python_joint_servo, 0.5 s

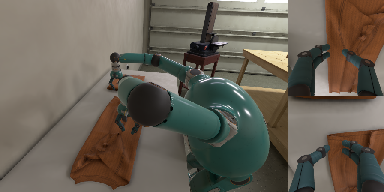R joints 111 70 -72 71 -84 95 28, 615 -331 96, -1 0 -100, -100 1 1, 31, tips 0 -24 145, 12 23 146, -12 23 146. L joints 151 67 -110 120 -63 71 72, 422 129 128, 0 0 -100, 100 0 0, 30, tips 0 24 145, 12 -23 146, -12 -23 147. Torso joints 366. Base. Camera 291 672 622, 10 -87 -49, -99 -14 4
right.servo_j([1.929, 1.223, -1.250, 1.247, -1.467, 1.656, 0.481])
right.gripper.move(0.031)
right.move_thumb(0.000, -0.024, 0.145)
right.move_index(0.012, 0.023, 0.146)
right.move_middle(-0.012, 0.023, 0.146)
left.servo_j([2.640, 1.177, -1.921, 2.101, -1.106, 1.238, 1.261])
left.gripper.move(0.030)
left.move_thumb(0.000, 0.024, 0.145)
left.move_index(0.012, -0.023, 0.146)
left.move_middle(-0.012, -0.023, 0.147)
torso.move(0.366)
base.move(0.000, 0.000, 0.000)

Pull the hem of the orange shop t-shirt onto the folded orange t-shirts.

right.servo_j([1.932, 1.217, -1.248, 1.236, -1.477, 1.645, 0.475])
right.gripper.move(0.030)
left.move_thumb(0.000, 0.025, 0.146)
left.move_middle(-0.012, -0.022, 0.147)
